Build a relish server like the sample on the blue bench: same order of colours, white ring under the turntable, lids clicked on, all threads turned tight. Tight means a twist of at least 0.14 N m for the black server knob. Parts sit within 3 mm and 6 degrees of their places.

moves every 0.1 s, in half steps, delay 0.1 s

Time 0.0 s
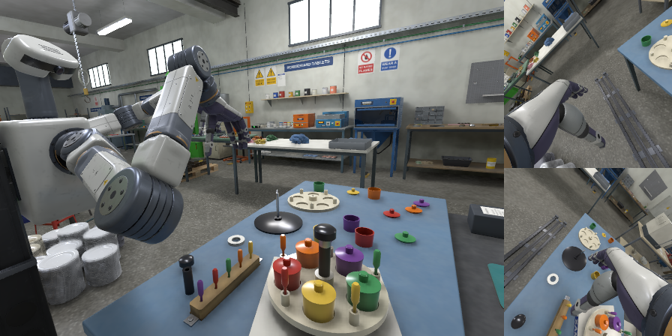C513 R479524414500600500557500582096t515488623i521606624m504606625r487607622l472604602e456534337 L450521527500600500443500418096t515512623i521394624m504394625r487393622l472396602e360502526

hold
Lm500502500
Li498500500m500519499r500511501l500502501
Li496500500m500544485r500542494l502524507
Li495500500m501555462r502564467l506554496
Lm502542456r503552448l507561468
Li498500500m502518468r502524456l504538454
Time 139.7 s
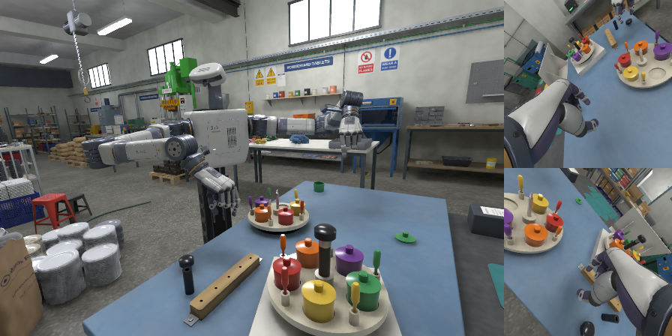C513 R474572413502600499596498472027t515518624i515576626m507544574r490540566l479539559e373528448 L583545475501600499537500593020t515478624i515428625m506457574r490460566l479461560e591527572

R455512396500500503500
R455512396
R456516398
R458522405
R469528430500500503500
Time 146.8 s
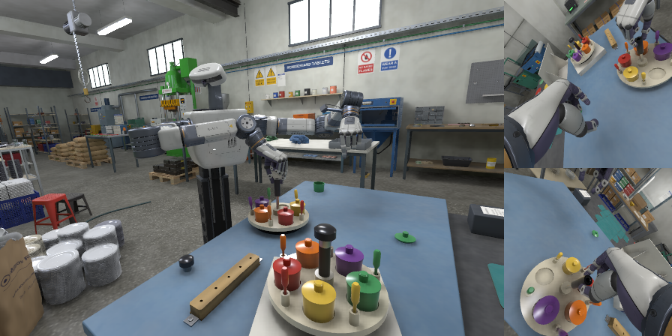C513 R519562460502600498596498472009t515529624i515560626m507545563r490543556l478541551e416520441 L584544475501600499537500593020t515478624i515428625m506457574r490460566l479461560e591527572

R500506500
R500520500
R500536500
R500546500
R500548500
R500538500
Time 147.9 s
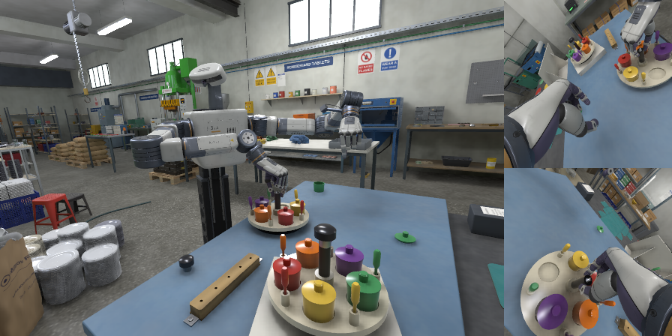C513 R519575460502600498596498472009t515529624i515560626m507545563r490543556l478541551e415528441 L584544475501600499537500593020t515478624i515428625m506457574r490460566l479461560e591527572

hold
R499498501t500508498i501491497 L500478500
Rt500501500i500499500 L500454500
R500498500t500498500i500502500 L499436501
Rt500496500i499504500 L499432501
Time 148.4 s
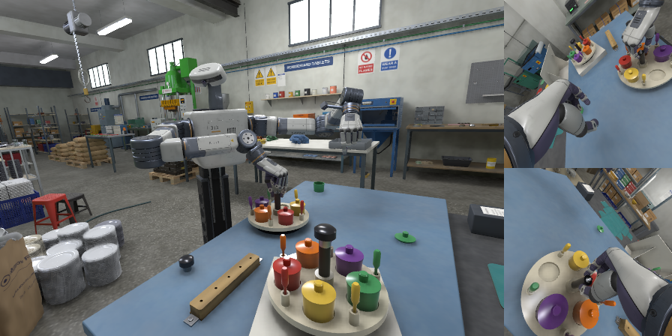C513 R519575460502600498596498472010t515528624i515560626m507545563r490543556l478541551e415528441 L584540475500600499537500593020t515478624i515428625m506457574r490460566l479461560e591525571

Rt500491500i499512499m500500502r500499502l500499501 L500446500
R500494500i500511499m500498504r500497503l500499503 L501466501
R500472500t500497500i500507500m500497505r500498506 L501482501
R496446499t500501500m499499507r500500504l501499506 L501490501
R479428490500498500500m499500506r500500503 L501494501
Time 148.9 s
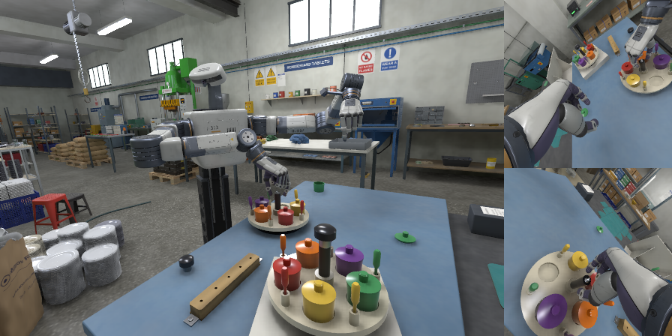C513 R519573460502600498596497472023t515520624i515572625m507543567r490541559l478540553e415527441 L583528476500600499537500593020t515478624i515428625m506457574r490460566l479461560e591521567

R458420482m500501505r500500502l500500503
R438422474501496501500r500500502l500500502
R427430468501494501500r500500502e424466502
R423432463501494501500m500500501r500500502e421464507
R424434465501496501500r500500502l501500501
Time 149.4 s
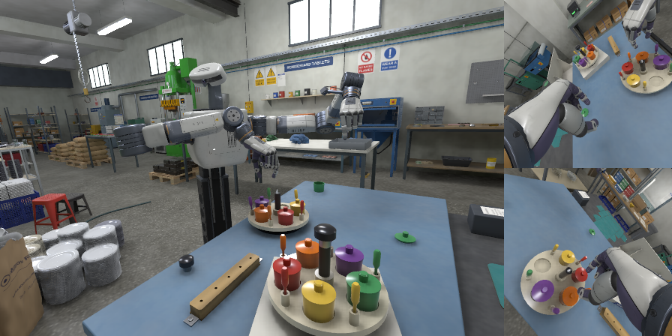C513 R507553454502600498597498474022t515521624i515573626m507543573r490541564l478539559e403518440 L584527476500600499537500593020t515478624i515428625m506457574r490460566l479461560e591521567

R424432465503496503500
R424432465501496501500r500499501
R426436466501496501500
R428438469501496501500
R445454475
